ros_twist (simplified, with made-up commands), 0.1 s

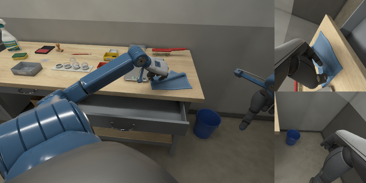R 699 83 1038, 0 0 -100, 100 0 0, 136, tips 21 -16 175, 30 148 177, 6 149 178, -18 150 173, -40 147 146. L 673 596 926, 29 41 -87, -83 56 -2, 14, tips 22 -42 176, 22 -92 177, 9 -62 104, -14 -57 93, -30 -55 84. Camera 109 70 1498, 46 59 -67, 79 -62 0

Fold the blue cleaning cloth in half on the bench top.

right_twist: {linear: {x: 0.000, y: 0.000, z: 0.000}, angular: {x: 0.00, y: 0.00, z: 0.00}}
right_gripper: {position: 0.136}
right_thumb: {thumb_x: 0.000, thumb_y: 0.000, thumb_z: 0.000}
right_index: {index_x: 0.000, index_y: 0.000, index_z: 0.000}
right_middle: {middle_x: 0.000, middle_y: 0.000, middle_z: 0.000}
right_ring: {ring_x: 0.000, ring_y: 0.000, ring_z: 0.000}
right_little: {little_x: 0.000, little_y: 0.000, little_z: 0.000}
left_twist: {linear: {x: 0.061, y: 0.032, z: 0.095}, angular: {x: -0.44, y: 0.08, z: 0.52}}
left_gripper: {position: 0.010}
left_thumb: {thumb_x: -0.009, thumb_y: 0.140, thumb_z: 0.037}
left_index: {index_x: -0.017, index_y: -0.125, index_z: 0.036}
left_middle: {middle_x: 0.000, middle_y: 0.000, middle_z: 0.064}
left_ring: {ring_x: 0.000, ring_y: 0.000, ring_z: 0.045}
left_little: {little_x: -0.003, little_y: 0.009, little_z: 0.036}
